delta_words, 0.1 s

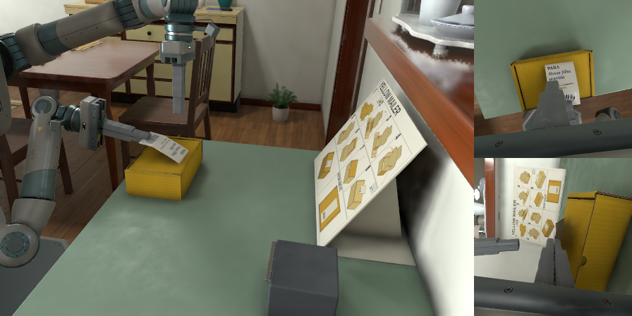R -219 426 937, 97 18 -16, -18 98 3, 0. L -134 353 958, -2 99 -13, -16 -14 -98, 0. Base. Camera 541, 2 45 89, 100 -4 0

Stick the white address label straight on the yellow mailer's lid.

R left 3 down 2 near 2 ccw 2 close 1 L right 1 down 24 near 11 tipaway 2 B500500500
